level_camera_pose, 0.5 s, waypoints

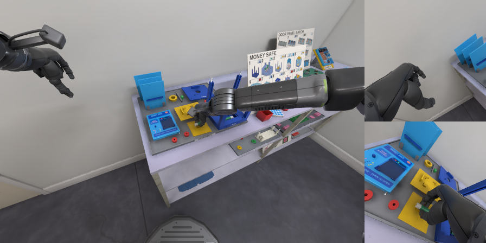R 82 430 395, 0 100 0, -34 0 94, 10, tips 15 33 124, 24 58 126, 6 59 125, -10 40 64, -21 39 58. L -347 197 343, -9 97 24, 33 26 -91, 40, tips 15 -9 125, 15 -85 125, 6 -44 74, -10 -40 66, -21 -39 59. Base. Head 0 38. Camera 471, 0 73 68, 100 0 0
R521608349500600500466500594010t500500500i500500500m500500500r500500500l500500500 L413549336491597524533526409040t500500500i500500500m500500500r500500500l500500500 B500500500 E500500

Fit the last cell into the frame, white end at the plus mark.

R521605349500600500466500594000t501508498i499494498m500496498r500500494l501501496 Li500501500
